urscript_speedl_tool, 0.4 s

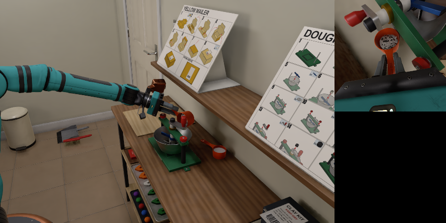R 22 557 1108, 93 35 -9, -30 90 31, 20. Base. Camera 722, -1 45 89, 100 2 0

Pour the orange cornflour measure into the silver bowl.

speedl(in_tool([0.010, -0.001, -0.004, 0.12, -0.08, 0.21]), a=5)
rq_move(255)
set_base([0.000, 0.000, 0.000])
